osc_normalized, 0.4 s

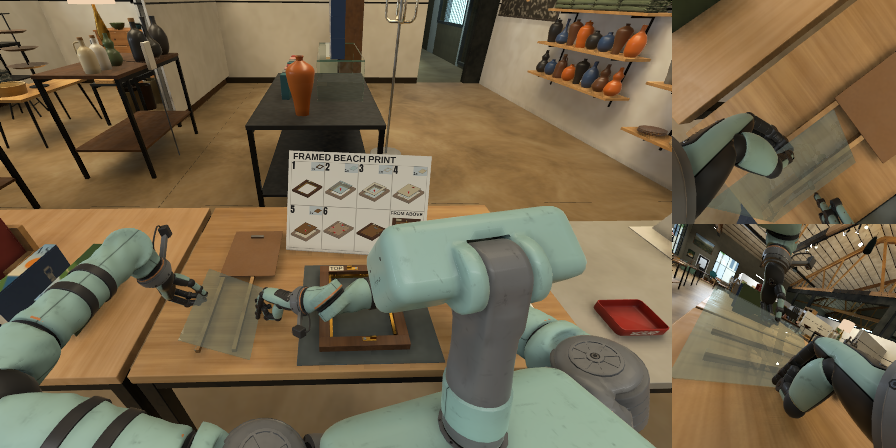R 502 240 13, 9 55 -83, 69 56 45, 0, tips 18 37 68, 15 40 104, 5 37 62. L 546 354 75, 3 -83 -56, -12 -56 82, 0, tips 14 -41 100, 17 -50 104, 4 -50 104. Base. Camera 1 181 632, 78 -20 -59, -25 -97 1

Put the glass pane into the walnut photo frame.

[-0.029, -0.136, 0.248, 0.000, 0.000, 0.000, 1.00, 0.000, 0.000, 0.000, 0.002, -0.008, -0.002, 0.000, 0.000, 0.000, -0.005, -0.001, 0.077, 0.000, 0.000, 0.000, 1.00, 0.004, -0.015, -0.013, 0.000, 0.000, 0.000, 0.000, 0.000, 0.000, 0.000, 0.000, 0.000]
